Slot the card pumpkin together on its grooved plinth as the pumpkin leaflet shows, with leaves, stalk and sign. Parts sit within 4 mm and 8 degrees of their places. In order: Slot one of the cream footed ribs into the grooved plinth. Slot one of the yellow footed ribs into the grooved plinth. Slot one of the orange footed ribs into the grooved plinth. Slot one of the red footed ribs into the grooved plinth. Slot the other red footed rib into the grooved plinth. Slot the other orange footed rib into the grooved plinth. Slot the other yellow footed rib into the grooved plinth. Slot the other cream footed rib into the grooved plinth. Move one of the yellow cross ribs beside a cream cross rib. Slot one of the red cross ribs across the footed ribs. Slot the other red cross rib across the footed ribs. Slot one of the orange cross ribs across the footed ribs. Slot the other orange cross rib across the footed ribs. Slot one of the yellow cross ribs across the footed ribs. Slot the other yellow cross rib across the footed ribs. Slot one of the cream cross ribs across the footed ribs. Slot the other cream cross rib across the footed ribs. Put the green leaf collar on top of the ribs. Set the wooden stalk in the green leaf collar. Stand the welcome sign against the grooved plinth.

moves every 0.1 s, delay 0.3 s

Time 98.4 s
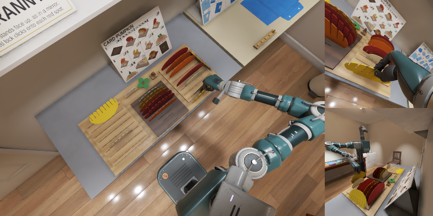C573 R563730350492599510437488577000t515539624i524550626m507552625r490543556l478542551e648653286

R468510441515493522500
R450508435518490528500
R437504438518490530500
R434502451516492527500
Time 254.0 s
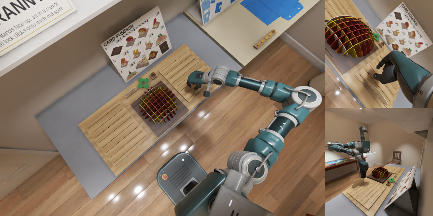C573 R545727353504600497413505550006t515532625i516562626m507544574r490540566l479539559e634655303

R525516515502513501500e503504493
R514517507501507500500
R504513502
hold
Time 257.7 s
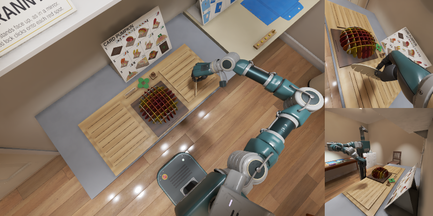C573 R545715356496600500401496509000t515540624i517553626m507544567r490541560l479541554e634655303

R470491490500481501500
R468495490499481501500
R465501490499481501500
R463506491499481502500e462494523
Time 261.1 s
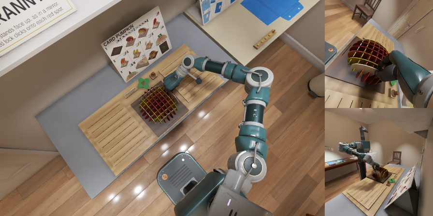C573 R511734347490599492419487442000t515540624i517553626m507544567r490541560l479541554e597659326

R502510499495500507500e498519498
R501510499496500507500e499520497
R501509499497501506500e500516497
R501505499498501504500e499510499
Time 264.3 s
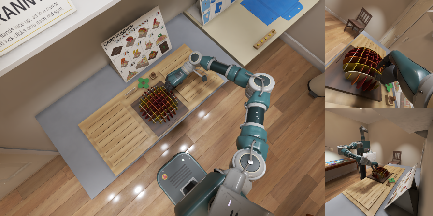C573 R512729347471594481424465445005t515532624i515561626m506544574r491540566l479539559e602666323

R483497510502506497500t500487501i499513500
R471497516503511495500t501483500i500517500
R463498521504515493500t500482500i500518500
R458501522504517492500t500485500i500515500e468495510
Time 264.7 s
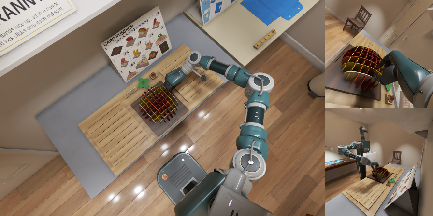C573 R510728349472594482422467447011t515528624i515565625m506544574r491540566l479539559e601666324

R458505521504518492500t500490500e466495509
R459512519504518492500e462497508
R461519518503518491500
R461526518502518491500
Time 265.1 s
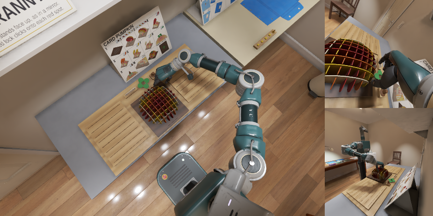C573 R495729358479597491410477464042t515508625i515586625m506544574r491540566l479539559e591665327

R461530518502518491500
R464533518502517491500
R468533516502516492500
R479529510501511495500
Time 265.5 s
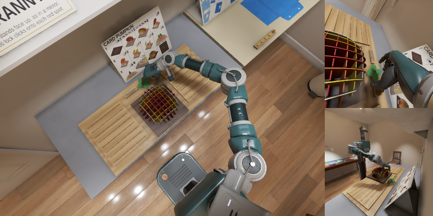C573 R479738366490599497401490487046t515505624i515588626m506544574r491540566l479539559e574665329

R491522504501505498500e474514492
R499512500
hold
R500500498
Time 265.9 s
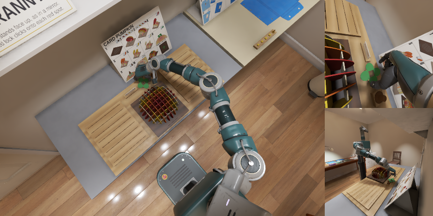C573 R468750372499600499400499505046t515505624i515588626m506544574r491540566l479539559e554671327

hold
hold
hold
R501507497500501499500
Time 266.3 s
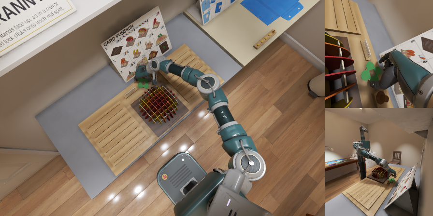C573 R468752372499600499400499506046t515505624i515588626m506544574r491540566l479539559e552672326

R501515497
R500520497501501500500
R500517498
R501510498
R500503498500500500500
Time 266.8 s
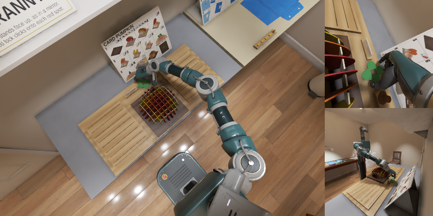C573 R468756372500600499400500507046t515505624i515588626m506544574r491540566l479539559e550675325

hold
R500499497
hold
hold
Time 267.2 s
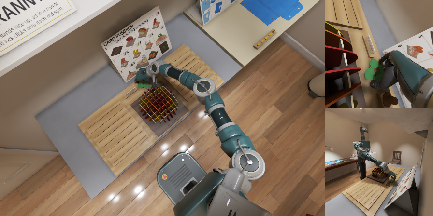C573 R468761372499600500400499507046t515505624i515588626m506544574r491540566l479539559e548678323

hold
hold
R501498498
hold
hold
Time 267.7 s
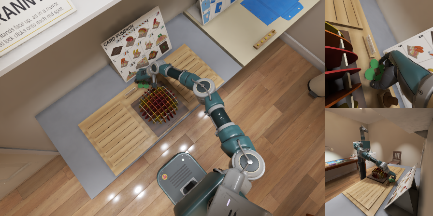C573 R468761372500600500400500507046t515505624i515588626m506544574r491540566l479539559e548678323

hold
Rt500503500i500498500
Rt500505500i500496500
Ri500496500
Rt500504500i500496500
Rt500504500i500495500
Ri500495500
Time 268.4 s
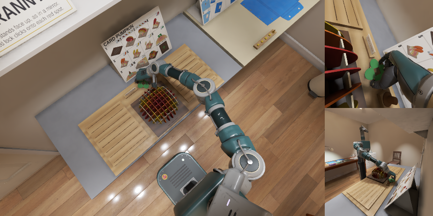C573 R468760372500600500400500507043t515507624i515586626m506544574r491540566l479539559e549678323

Rt500499500i500495500
Rt500502500i500497500
Rt500507500i501494500m500500497r499500497l500501498
Rl500500497
Rt500509499i501493499m500500497r500500497
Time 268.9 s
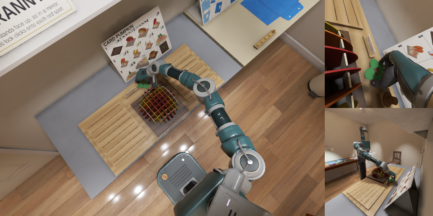C573 R468760372500600500400500507037t515510624i515581626m506544574r491540566l479539559e549678323

Rt500508499m500500497r500500497l500500498
Ri500492499m500500497r500500497l501501498
Rm500500497l501501498
Rm500500497r500500497l501501498
R501497498
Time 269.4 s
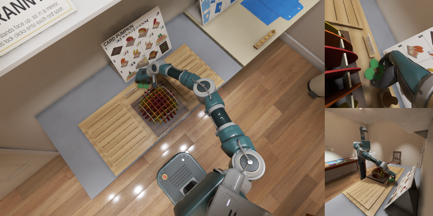C573 R468760372500600500400500507035t515512624i515580625m506544570r490540562l479539556e549678323

R501490498i501492500m500500497r500501498l500501498
R501480497
R504467494
R507458489t500506500r500501499l500500499e524465513
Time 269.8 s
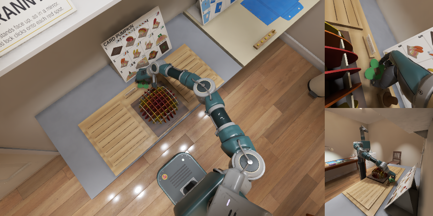C573 R468760372500600500400500507035t515513624i514580625m506544567r490540559l479540554e549678323

R513455482
R517457475
R521460469
R522464465
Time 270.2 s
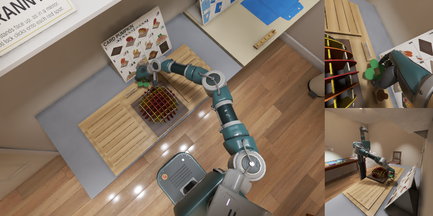C573 R470747370500600500400500507035t515512624i515580626m506544565r490541558l479541552e556668328

R523470461e534465498
R524476458499499500500e534473496
R525485455e537490495
R525493455e538500494
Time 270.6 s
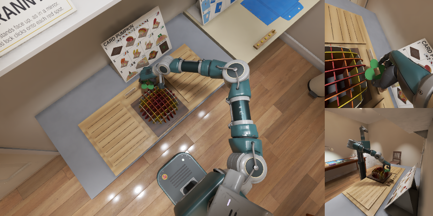C573 R479731357499600500400499507035t515512624i515579626m506544565r490542558l478541552e572652330

R523499458e533507494
R519501465e524509495
R513505476
R506507486
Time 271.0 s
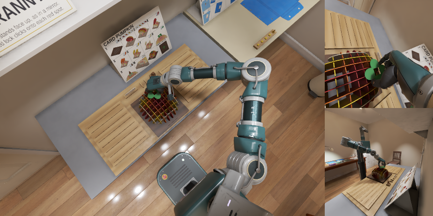C573 R490726340499600500400499506035t515512624i515579626m506544565r490542558l478541552e587645328

R502506493
hold
hold
hold
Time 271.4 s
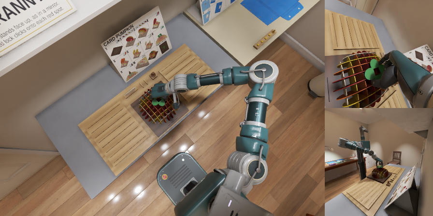C573 R494728332499600500400499506035t515512624i515579626m506544565r490542558l478541552e594647327

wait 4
R499500499
hold
hold
R500500498
